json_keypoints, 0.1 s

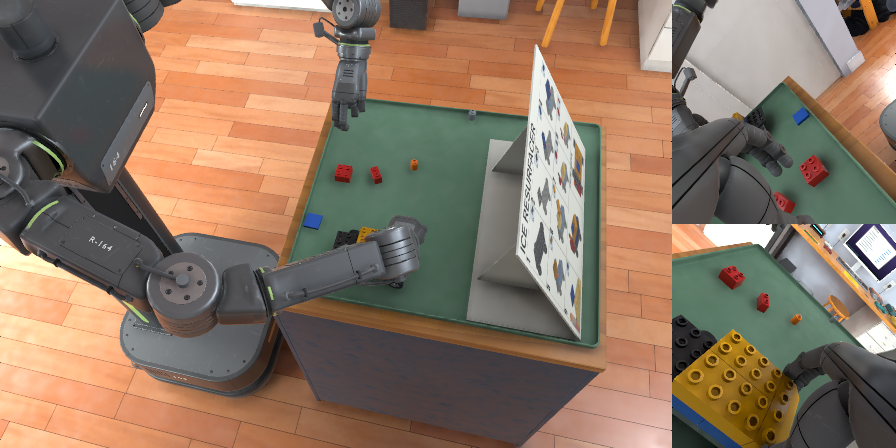R 601 -39 68, 0 0 -100, 3 100 0, 57, tips 12 4 104, 20 74 105, 5 74 104, -8 36 47, -19 35 43. L 446 218 121, 0 0 -100, 0 100 0, 44, tips 13 -11 104, 20 -67 105, 5 -68 105, -8 -34 55, -18 -33 50. Base. Camera 691 -512 958, -21 48 -85, 97 24 -10
{"right": {"points": [600.3, -39.3, 188.0, 599.5, -77.7, 67.9, 601.9, -0.5, 68.1], "thumb": [12.2, 4.4, 104.2], "index": [20.3, 74.1, 105.1], "middle": [5.0, 74.3, 104.5], "ring": [-8.2, 35.8, 47.1], "little": [-18.6, 35.5, 42.9]}, "left": {"points": [445.1, 218.9, 241.1, 445.7, 250.2, 120.9, 445.7, 186.5, 121.2], "thumb": [12.6, -11.2, 104.2], "index": [19.5, -67.1, 105.2], "middle": [4.9, -67.9, 104.9], "ring": [-8.4, -33.7, 55.4], "little": [-18.2, -32.7, 50.3]}, "base": [0.0, 0.0, 0.000]}

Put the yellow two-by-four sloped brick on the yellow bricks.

{"right": {"points": [600.2, -39.0, 184.1, 599.5, -70.9, 64.1, 601.5, -6.9, 64.2], "thumb": [12.2, 5.4, 104.2], "index": [20.3, 74.1, 106.1], "middle": [5.0, 73.3, 104.5], "ring": [-8.2, 35.5, 47.0], "little": [-18.4, 35.5, 42.9]}, "left": {"points": [447.1, 219.0, 240.4, 447.4, 250.1, 120.3, 447.4, 186.8, 120.6], "thumb": [12.7, -11.0, 104.2], "index": [19.5, -66.5, 105.4], "middle": [5.0, -68.4, 105.2], "ring": [-7.7, -33.7, 55.5], "little": [-17.9, -33.0, 50.8]}}
